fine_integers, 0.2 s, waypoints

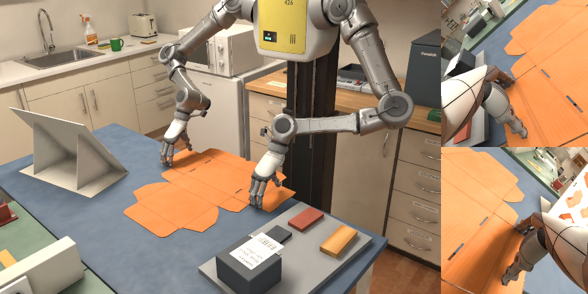R 505 -212 864, -13 0 -99, 99 0 -13, 104, tips 9 -10 133, 25 112 135, 6 114 136, -11 113 131. L 506 214 864, -13 0 -99, -99 1 13, 104, tips 9 10 133, 25 -112 135, 6 -112 135, -11 -113 131. Base. Camera 1377 886 1592, -63 -63 -45, -68 73 -6
50542,-21170,86397,-21568,-21517,1358,10370,875,-1009,13302,2481,11216,13462,614,11363,13555,-1134,11320,13131,50606,21394,86357,21465,-21637,-1411,10370,874,1013,13301,2481,-11235,13455,617,-11222,13519,-1132,-11325,13129,0,0,0

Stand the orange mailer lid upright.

50350,-21353,87317,-21507,-21421,1511,10370,877,-993,13308,2491,11221,13493,592,11058,13633,-1140,11305,13136,50506,21650,87379,21431,-21577,-1518,10370,876,1000,13306,2488,-11245,13485,596,-11050,13547,-1132,-11327,13128,0,1,2
